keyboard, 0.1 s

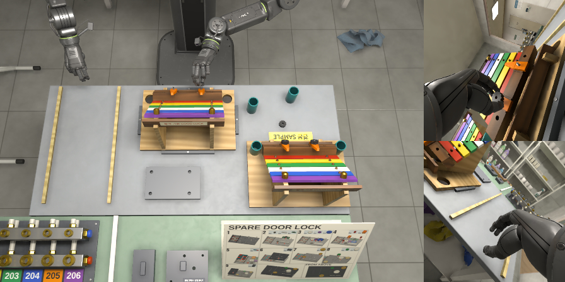R -455 1156 675, 0 100 -10, 20 -10 -97, 30, tips 13 18 104, 20 61 105, 5 61 106, -8 34 56, -18 33 50. L -36 1145 632, 1 64 -77, 50 66 56, 17, tips 13 -25 104, 19 -54 105, 5 -55 105, -8 -36 47, -18 -35 43. Base. Camera 1246, 0 94 34, 100 0 0

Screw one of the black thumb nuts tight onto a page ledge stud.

R> x1 L> d1 x15
